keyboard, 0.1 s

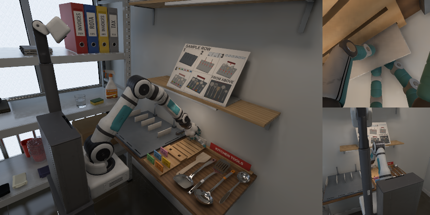R 300 712 1108, 54 76 36, 57 -64 51, 17, tips 0 -16 146, 112 -36 129, 10 13 146, -10 13 146, -112 -37 129. Base. Camera 748, 2 41 91, 100 -6 0

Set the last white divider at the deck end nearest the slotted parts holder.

> x9 thumb 0 2 0 middle -1 -1 0 ring 1 -2 0
